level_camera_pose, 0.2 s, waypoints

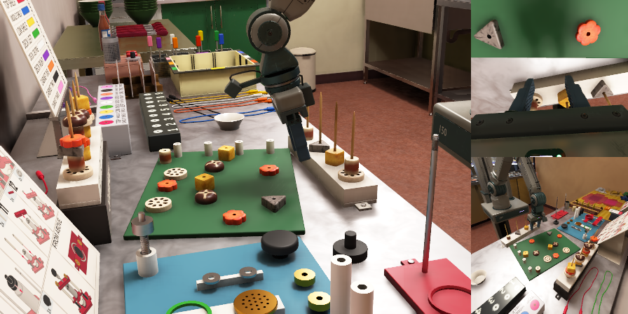R 102 341 943, 24 97 1, -7 0 100, 48. Base. Camera 422, -2 35 94, 100 5 0
R525585486524597501493500600048 B500500500

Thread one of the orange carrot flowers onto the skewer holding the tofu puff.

R519588493510599500501500600048
